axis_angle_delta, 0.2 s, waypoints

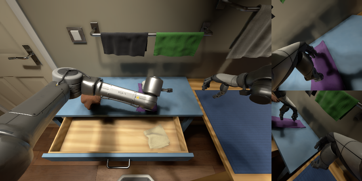R 550 -406 952, 10 5 -99, 88 47 11, 47, tips 13 19 134, 25 82 136, 7 83 135, -11 83 131. L 601 -82 867, 5 0 -100, -99 -9 -5, 69, tips 12 -9 134, 25 -94 135, 7 -94 135, -11 -95 132. Base. Head 0 47. Camera 135 -3 1413, 68 0 -73, 0 -100 0

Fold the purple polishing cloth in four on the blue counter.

right position: 0.0 0.0 0.0; gripper: 4.7; thumb: 0.0 0.0 0.0; index: 0.0 0.0 0.0; middle: 0.0 0.0 0.0; ring: 0.0 0.0 0.0
left position: -2.0 0.3 -0.2; rotation: 0.01 -0.84 -0.54 2.9; gripper: 6.9; thumb: 0.0 0.1 -0.1; index: 0.0 0.1 0.0; middle: 0.0 0.0 0.0; ring: 0.0 0.1 0.0
base: 0.0 0.0 0.0
head: -0.1 0.0
